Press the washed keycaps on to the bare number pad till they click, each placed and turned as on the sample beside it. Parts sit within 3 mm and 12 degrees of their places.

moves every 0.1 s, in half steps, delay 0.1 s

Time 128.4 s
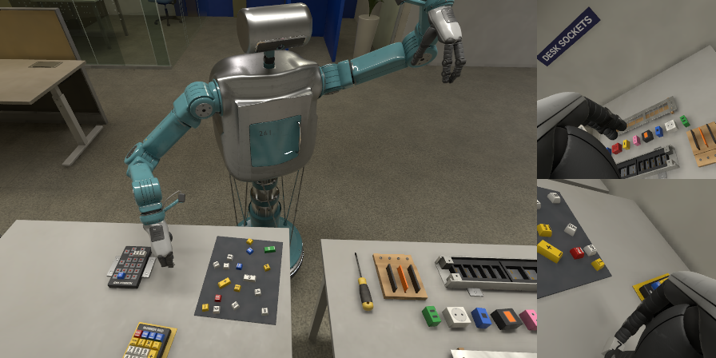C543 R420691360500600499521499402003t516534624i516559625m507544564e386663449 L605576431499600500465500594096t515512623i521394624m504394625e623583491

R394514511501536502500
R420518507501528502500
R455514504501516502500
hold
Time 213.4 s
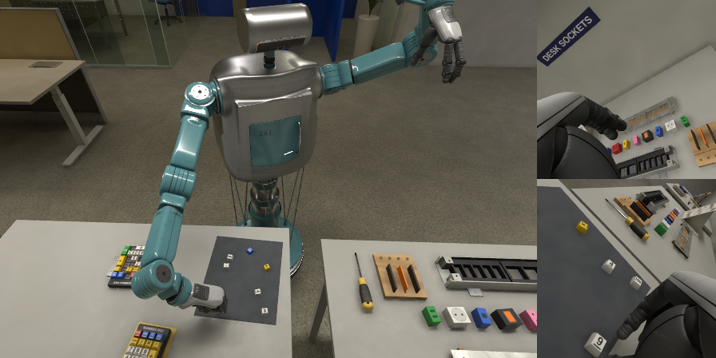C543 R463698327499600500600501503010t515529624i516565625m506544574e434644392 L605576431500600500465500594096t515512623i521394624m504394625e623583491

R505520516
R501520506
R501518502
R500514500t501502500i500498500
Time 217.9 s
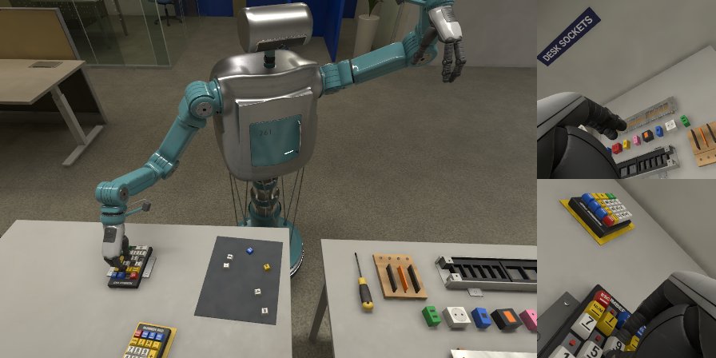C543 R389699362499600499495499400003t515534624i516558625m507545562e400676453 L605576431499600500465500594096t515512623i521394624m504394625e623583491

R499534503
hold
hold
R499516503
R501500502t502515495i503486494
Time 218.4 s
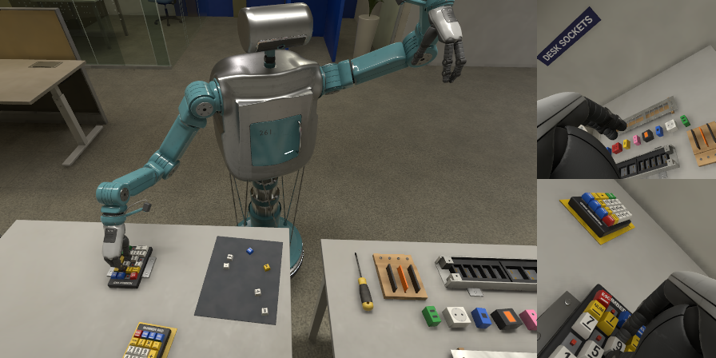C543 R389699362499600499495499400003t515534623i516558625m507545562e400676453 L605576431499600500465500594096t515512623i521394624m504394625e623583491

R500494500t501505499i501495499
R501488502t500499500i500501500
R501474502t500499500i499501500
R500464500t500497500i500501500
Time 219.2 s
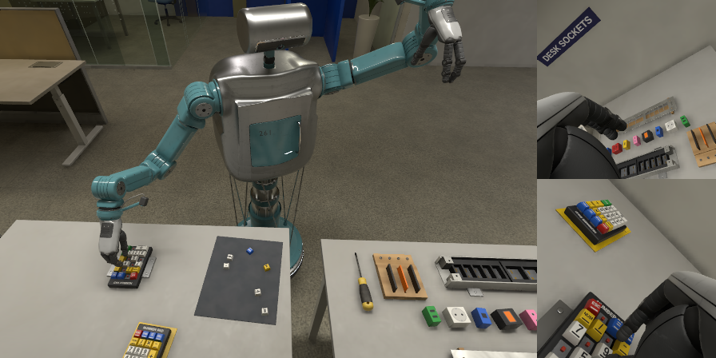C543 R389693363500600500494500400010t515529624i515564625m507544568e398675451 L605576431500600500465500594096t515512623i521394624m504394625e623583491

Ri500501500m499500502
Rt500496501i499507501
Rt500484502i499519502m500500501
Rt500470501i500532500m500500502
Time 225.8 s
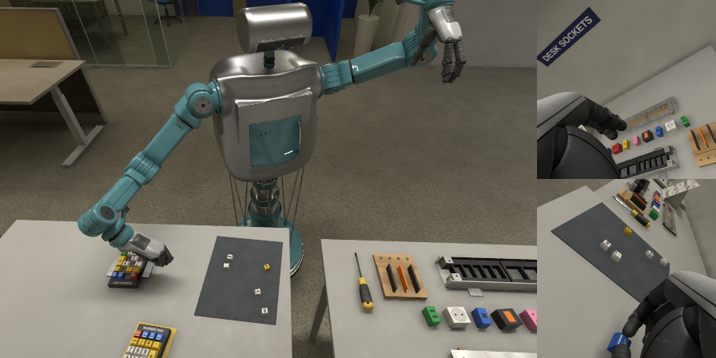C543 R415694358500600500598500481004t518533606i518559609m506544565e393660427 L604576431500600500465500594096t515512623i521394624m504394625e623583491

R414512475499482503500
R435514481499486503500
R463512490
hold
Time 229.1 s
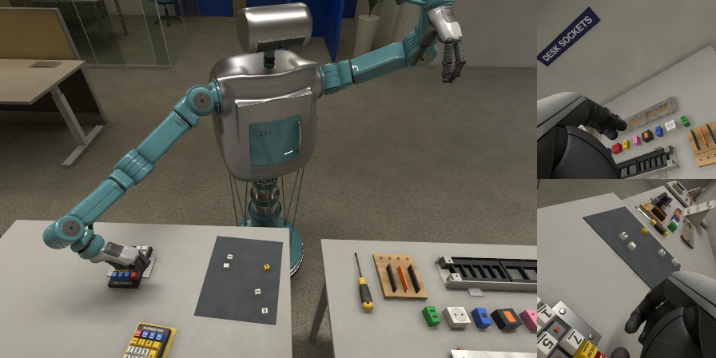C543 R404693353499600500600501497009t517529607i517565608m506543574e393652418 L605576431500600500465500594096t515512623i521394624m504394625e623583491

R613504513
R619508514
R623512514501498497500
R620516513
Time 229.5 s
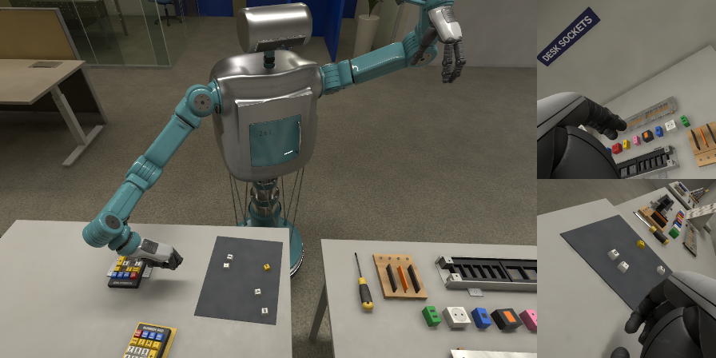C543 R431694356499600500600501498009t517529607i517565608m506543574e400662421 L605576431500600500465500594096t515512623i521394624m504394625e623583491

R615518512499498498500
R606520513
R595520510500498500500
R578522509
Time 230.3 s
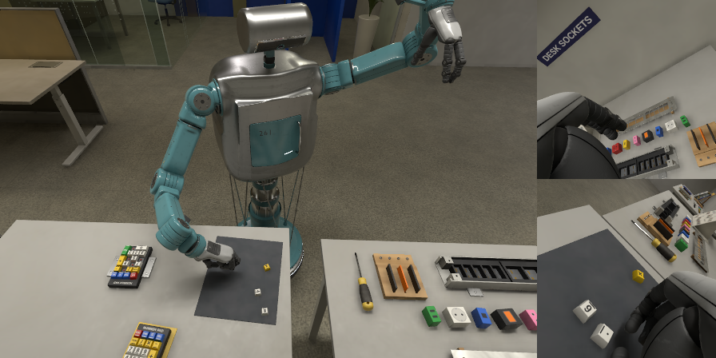C543 R465702360499600500600501499009t517529607i517565608m506543574e414670419 L605576431500600500465500594096t515512623i521394624m504394625e623583491

hold
R501500502
R508504514500498500500
R512510523
R509516518
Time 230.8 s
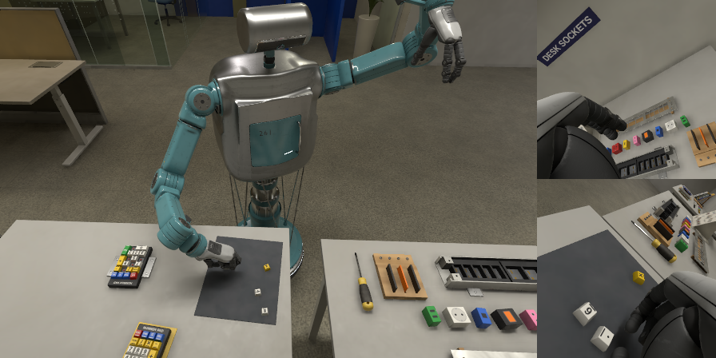C543 R466702361499600500600501500009t517529607i517565608m506543574e414671420 L605576430500600500465500594096t515512623i521394624m504394625e623583491

R504518507
R501516502
R500514500t500503500i500497500
Rt500505500i501494500
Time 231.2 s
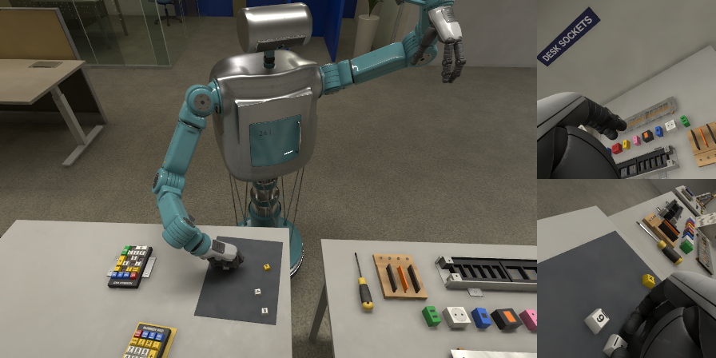C543 R467706363499600500600501500009t517530607i517565608m506543574e414672422 L605576430500600500465500594096t515512623i521394624m504394625e623583491

hold
Ri501494500
Rt500497500i500499499
Rt500500498i500497497m500501499
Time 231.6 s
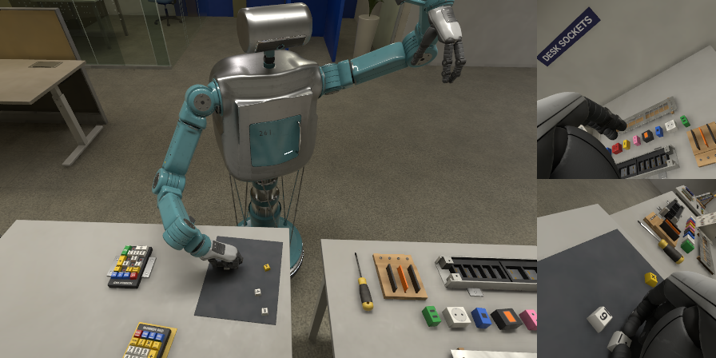C543 R467706363499600500600501500003t517533607i518560609m506543574e414673422 L605576431500600500465500594096t515512623i521394624m504394625e623583491

R500500500t500502498i500497498m500500497
R500486500t501504499i501496499m500500497
R496472500m500500497
R474462504t500503498i501495498m500500497
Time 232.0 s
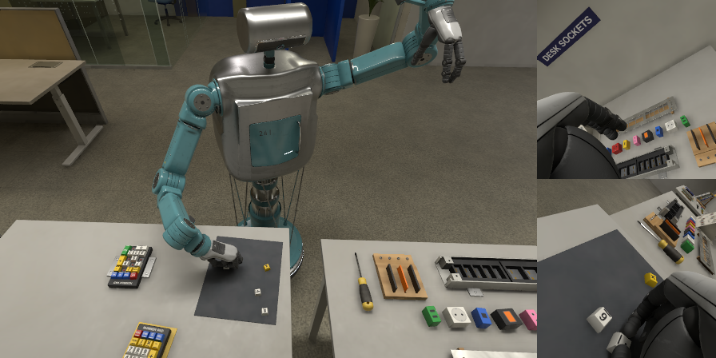C543 R467705363499600500600501500004t518532607i518559608m506543571e414672422 L605576431500600500465500594096t515512623i521394624m504394625e623583491

R449460508m500500497e470490509
R421468513m500500497
R404476516502502499500
R389482518m500500497
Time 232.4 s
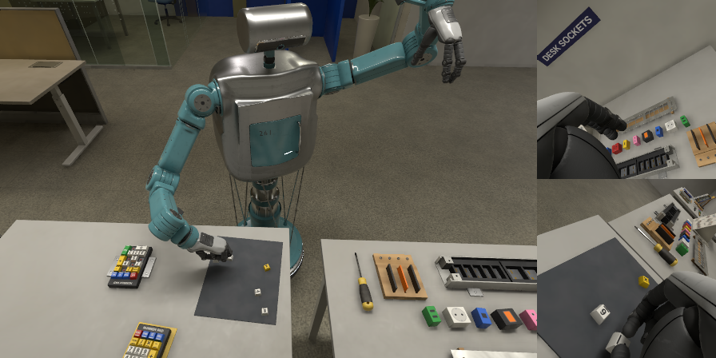C543 R457698365499600500600501500004t518532607i519558608m506543568e408670424 L605576431500600500465500594096t515512623i521394624m504394625e623583491

R379484520500502500500
R373488521
R369492524500502500500
R369498524e447464539
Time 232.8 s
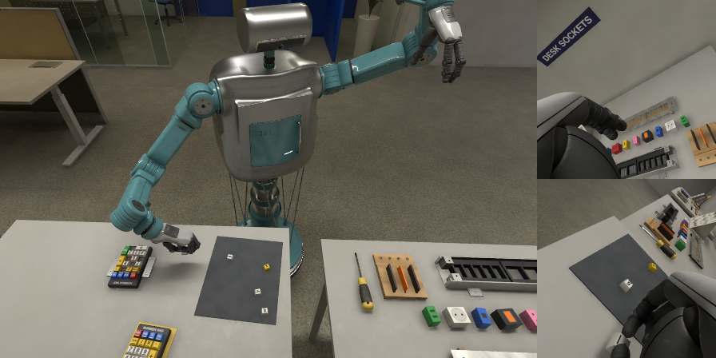C543 R432694369500600499600500499004t518532607i519558608m507543565e394665432 L605576431500600500465500594096t515512623i521394624m504394625e623583491

R374502520501502502500e453460534
R382504518
R395508517501502502500e469466519
R413512515e472466515
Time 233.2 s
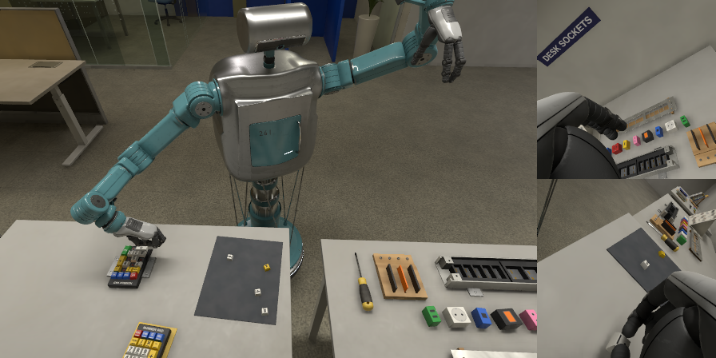C543 R405694374500600500600500497004t518532607i519558608m507543565e384657440 L604576431500600500465500594096t515512623i521394624m504394625e623583491

R432514511e481474507
R462510507
hold
hold
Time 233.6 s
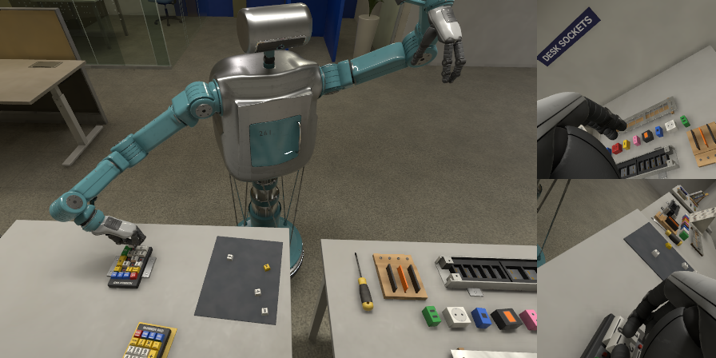C543 R390696377500600500600500497004t518532607i519558608m507543565e380652442 L604576431500600500465500594096t515512623i521394624m504394625e623583491

hold
R501510497
R500518496500498500500
R499518498
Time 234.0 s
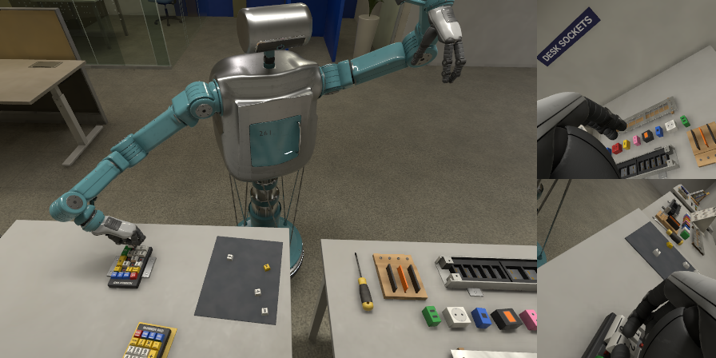C543 R391697376500600500600500497004t518532607i519558608m507543565e380652442 L605576431500600500465500594096t515512623i521394624m504394625e623583491

R500514500
R500510500
R500506500
hold
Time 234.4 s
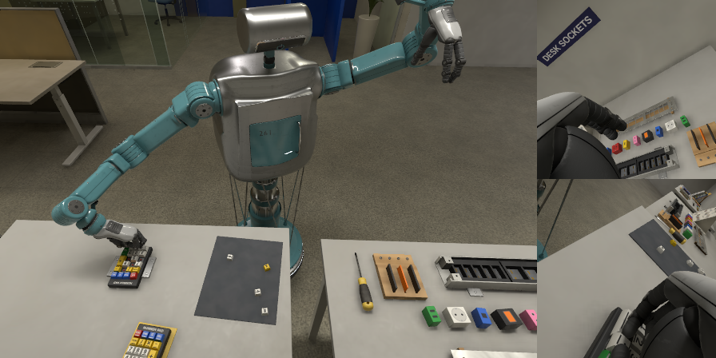C543 R390700376500600500600500498004t518532607i519558608m507543565e381653441 L605576431500600500465500594096t515512623i521394624m504394625e623583491

Rt500502499i501496498m500501500
Rt500501499i500499499
Rt500499500i500501500m500499500
Rt500498500i500502500m500499500
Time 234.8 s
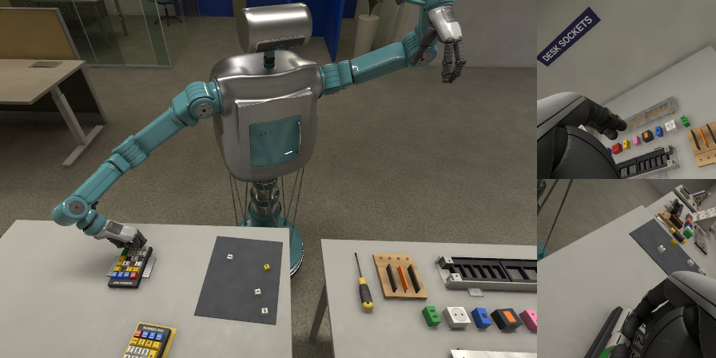C543 R390701376500600500600500498004t518532607i519558608m506544565e381653441 L605576431500600500465500594096t515512623i521394624m504394625e623583491

Rt500497500i500502500
Rt500497500i499505500m500500504
Rt500499500m500500506
Rm500500506
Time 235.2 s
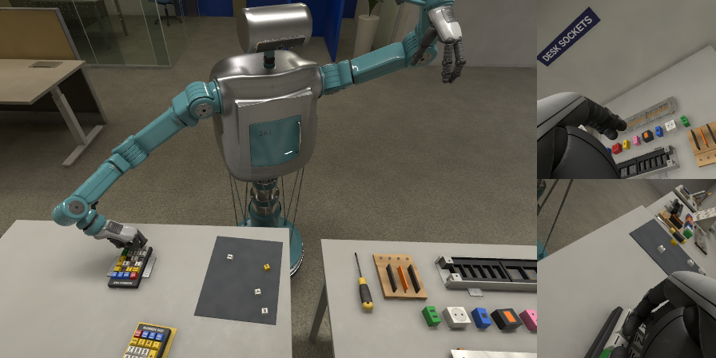C543 R390701376500600500600500498008t518530607i518561608m507543566e381653441 L605576431500600500465500594096t515512623i521394624m504394625e623583491

R500498500m500500505
R500492500
R500484500m500501502
R500476500500502500500
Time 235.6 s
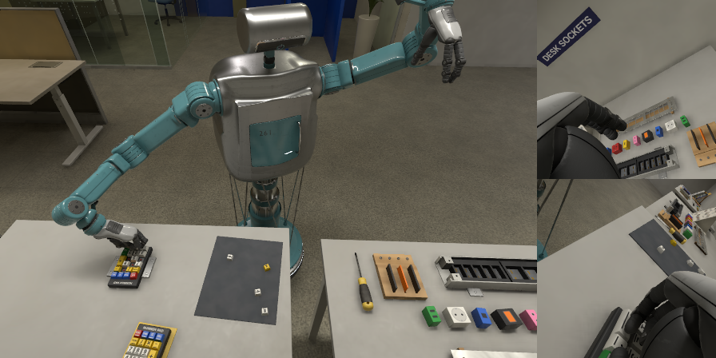C543 R391700376500600500600500498009t518529607i518564608m507543573e381653441 L605576431500600500465500594096t515512623i521394624m504394625e623583491

R503472498i500501499m500500501
R523476491
R544484485500498500500
R564492478500496500500
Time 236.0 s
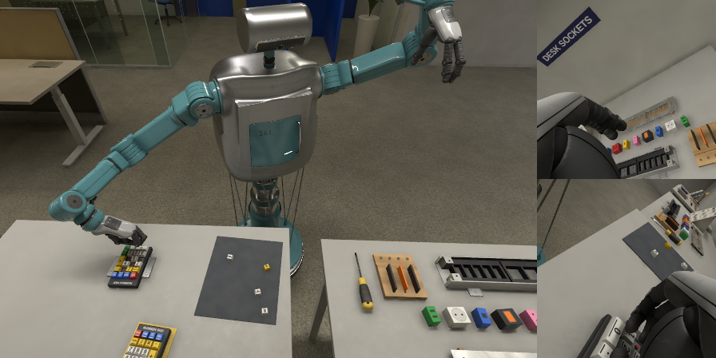C543 R394694375499600500600501497010t518529607i518565607m507543574e381652440 L604576431500600500465500594096t515512623i521394624m504394625e623583491

R577496472500496500500
R590496466500494500500
R599498463499494498500
R606500459499494498500
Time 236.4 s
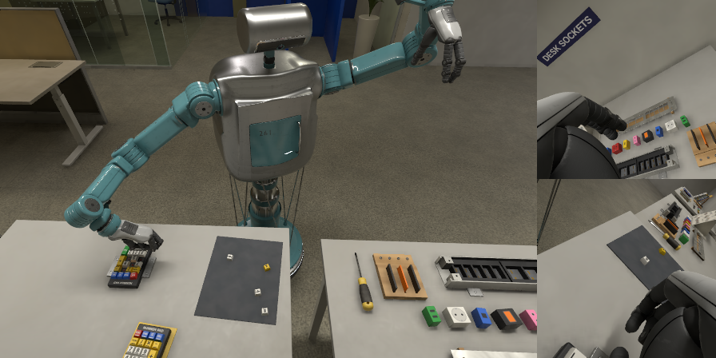C543 R411693369499600500600501501010t518529607i518565607m507543574e385654433 L604576431500600500465500594096t515512623i521394624m504394625e623583491

R612502457499492498500
R618504456500492500500
R623506456500492500500
R622508454499492498500
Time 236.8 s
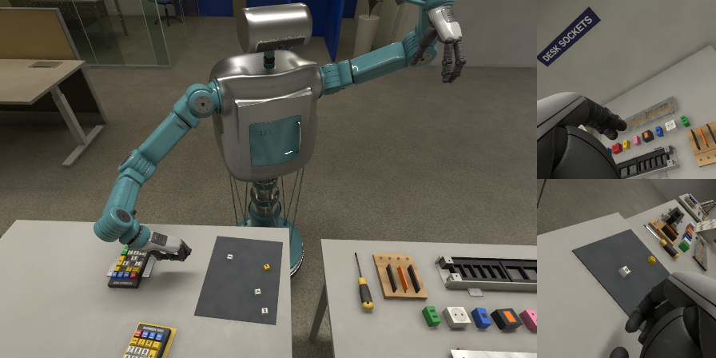C543 R435694359499600500600501506010t518529607i518565607m507543574e397658419 L604576431500600500465500594096t515512623i521394624m504394625e623583491

R622510454499494498500
R618510456499494498500
R615512458499492498500
R609514459499492498500
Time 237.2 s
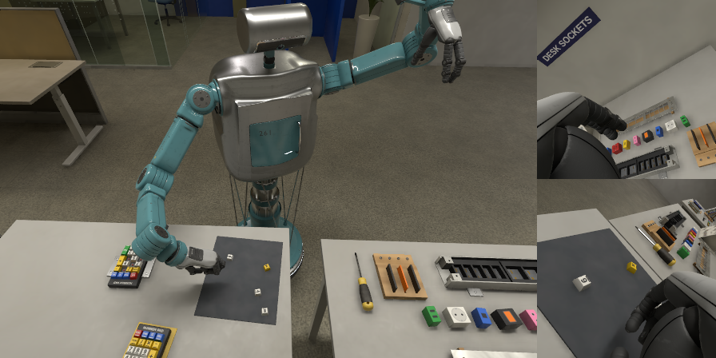C543 R458696351499600500599501511010t518529607i518565607m507543574e411660409 L605576431500600500465500594096t515512623i521394624m504394625e623583491

R604514463500494500500
R592514467498494501500
R582514469497496499500
R568516473499496498500
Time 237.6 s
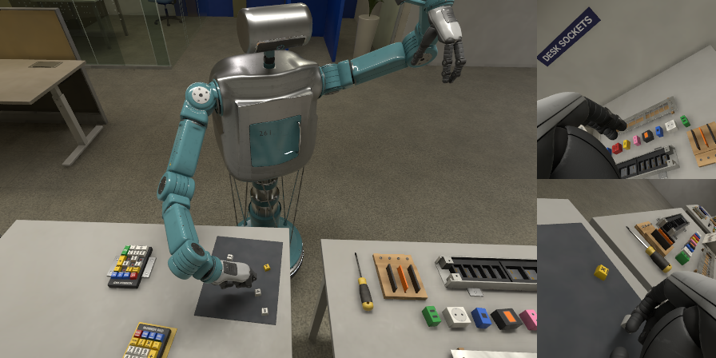C543 R480699343499600501599501516010t518529607i518565607m507543574e431657400 L605576430500600500465500594096t515512623i521394624m504394625e623583491

R553516479
R529510490
R510504497
hold
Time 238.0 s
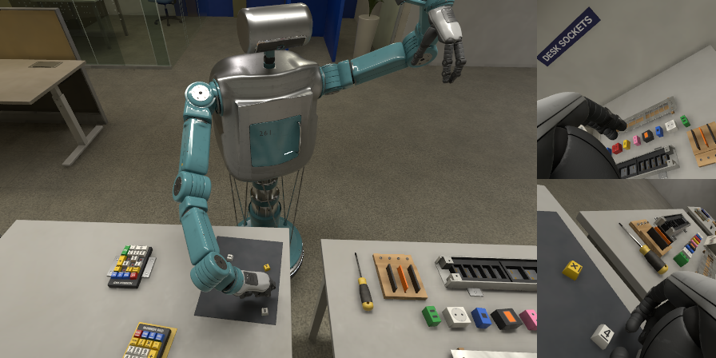C543 R491702339500600501598500518010t518529607i518565607m507543574e443652396 L605576430500600500465500594096t515512623i521394624m504394625e623583491

hold
R504504514500502500500
R507508526500506500500
R505514523
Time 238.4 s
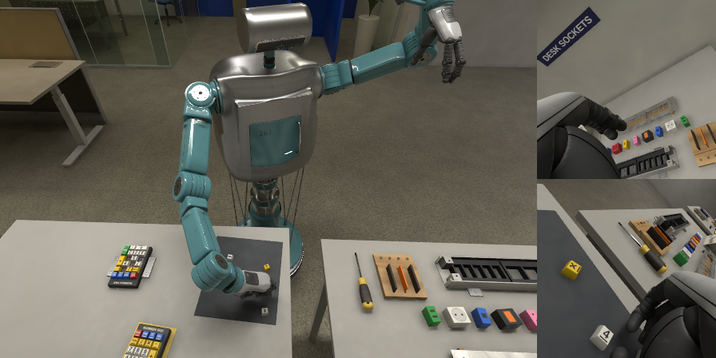C543 R492702339500600500598500518010t518529607i518565607m507543574e442653396 L605576430500600500465500594096t515512623i521394624m504394625e623583491

R501518509
R500518500
R502514499t499503499i500498500
R501508502t499505499i500496500
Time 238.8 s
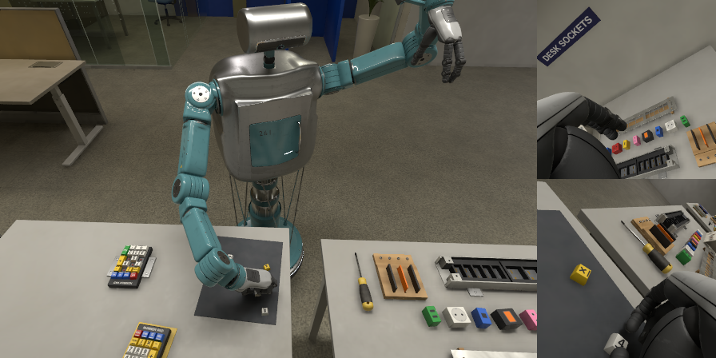C543 R492706342500600500599500516010t518530607i518565607m507543574e441657399 L605576430500600500465500594096t515512623i521394624m504394625e623583491

Ri501496501
Rt500503500i500495500
Ri500495500
Rt500498500i500499499
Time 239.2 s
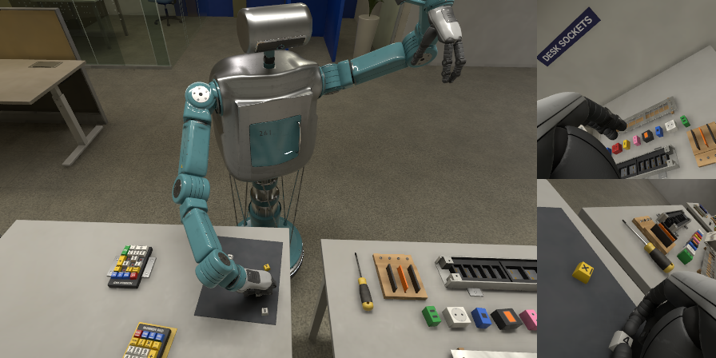C543 R492707342500600500599500516003t517534606i518561608m507543574e440657399 L605576431500600500465500594096t515512623i521394624m504394625e623583491

Rt501499499i501498498m500500499
Rt501501498i501497498m500500497
R500498500
R500486500t500503499i500497499m500500497
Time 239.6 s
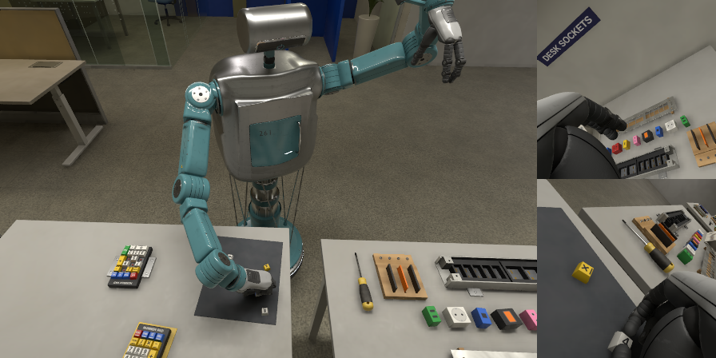C543 R492707342500600500599500516004t518532606i519560607m507543573e440657399 L605576431500600500465500594096t515512623i521394624m504394625e623583491

R497472499500502500500i500496499m500500497
R477464505500512500500m500500497
R455464511500524500500m500500497
R432472518500536500500
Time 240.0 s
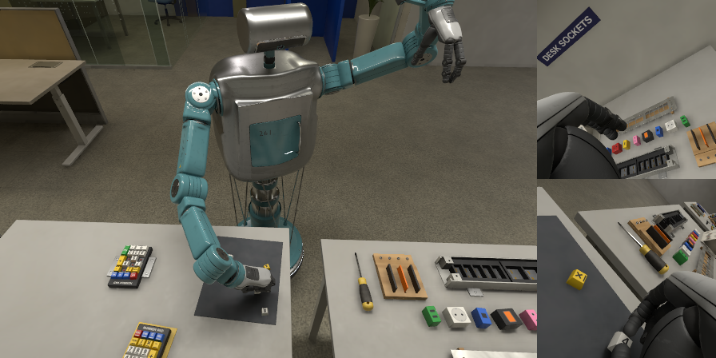C543 R491702343499600500599501512004t518533606i518560608m507543569e437658400 L605576430500600500465500594096t515512623i521394624m504394625e623583491

R417480522500544500500i501496498m500500497
R405484525500552500500
R395486527500558500500
R387488529500562500500m500501499
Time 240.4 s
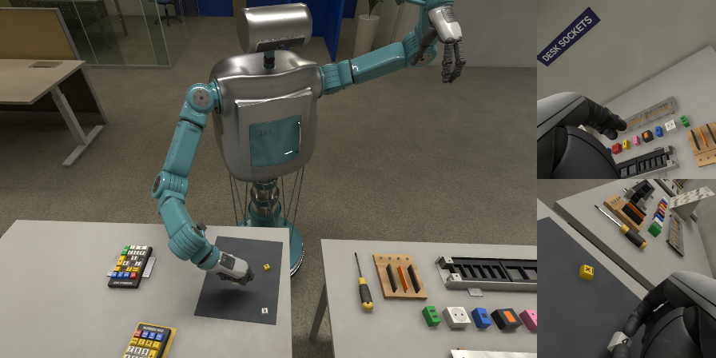C543 R471696348499600500597501475004t518533606i518559608m507543565e412665414 L605576430499600500465500594096t515512623i521394624m504394625e623583491

R382488532500564500500e408506587
R377490533500566500500e418502592
R374494532500568500500e431500594
R374498532500568500500e448502592
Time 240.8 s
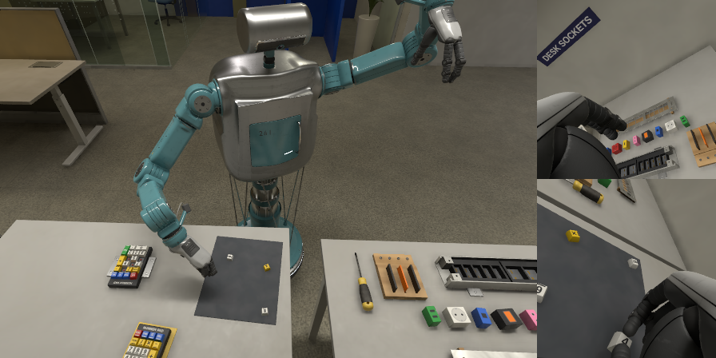C543 R445694355499600499574500433004t518533606i518559608m507544564e395666433 L605576431499600500465500594096t515512623i521394624m504394625e623583491

R377502533502566499500e467508588
R383504531502564499500
R389506530501562502500
R399510526501556502500
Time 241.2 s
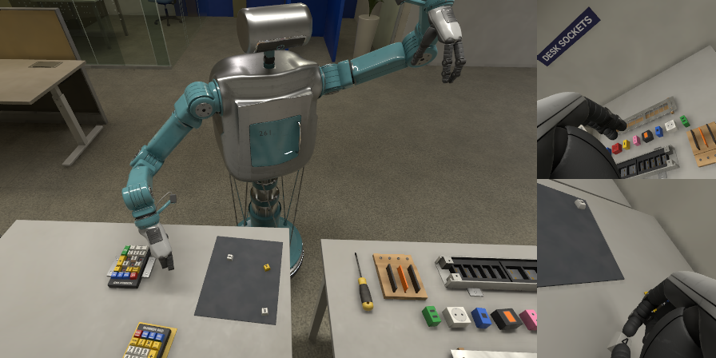C543 R420693361500600499535499406004t518533606i518559608m507544564e390668451 L605576431499600500465500594096t515512623i521394624m504394625e623583491

R410512525503550501500
R425514520503542501500
R442516517501532502500
R469512510501518502500
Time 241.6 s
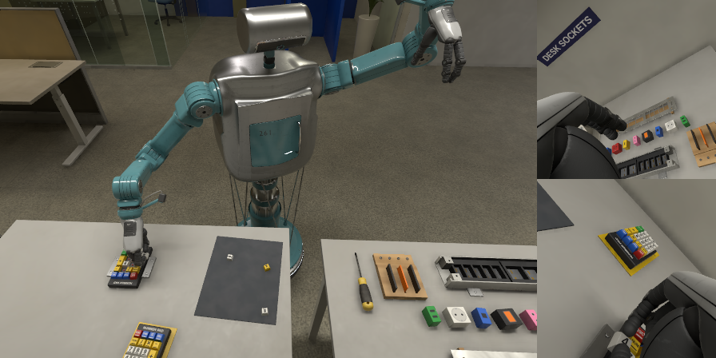C543 R403695366500600500504500400004t518533606i518559608m507544564e390669457 L605576431500600500465500594096t515512623i521394624m504394625e623583491

R488506503
hold
hold
R503500501
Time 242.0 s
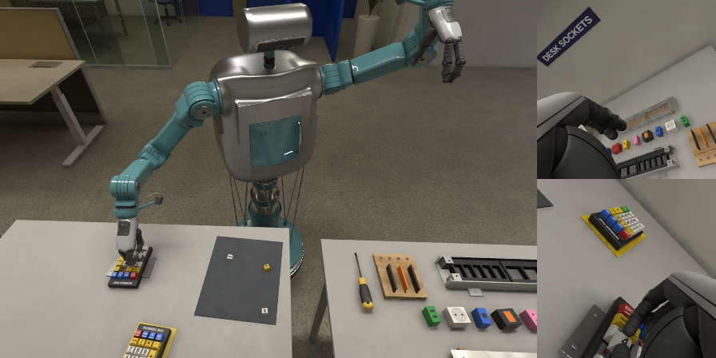C543 R399697367499600500496500400004t518533606i518559608m507544564e391670459 L605576431500600500465500594096t515512623i521394624m504394625e623583491

hold
R501504502
R501514502500498500500
R500518500
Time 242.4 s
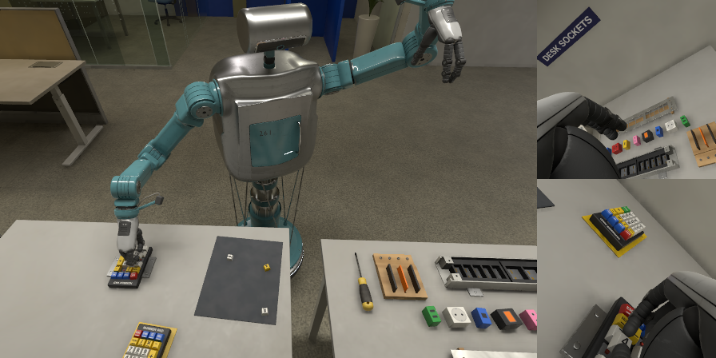C543 R399698367499600500497500400004t518533606i518559608m507544564e391670460 L605576431500600500465500594096t515512623i521394624m504394625e623583491

R500516500
R500510500
R500506500
R500504500
